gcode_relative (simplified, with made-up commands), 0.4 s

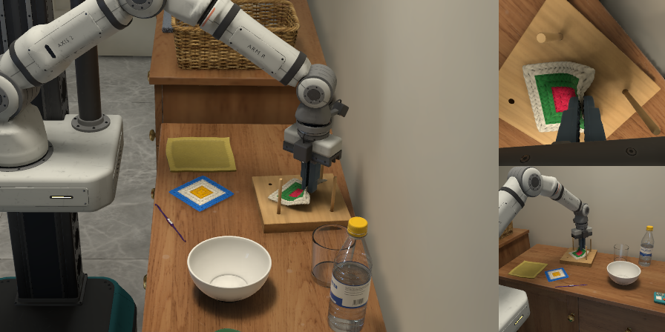R 228 631 862, 0 1 -100, 64 77 1, 5. Camera 1660 408 1773, -85 6 -52, 5 100 4

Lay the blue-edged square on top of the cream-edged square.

G91 G1 X0.0 Y0.0 Z0.0 A0.0 B0.0 C0.0 S34.7
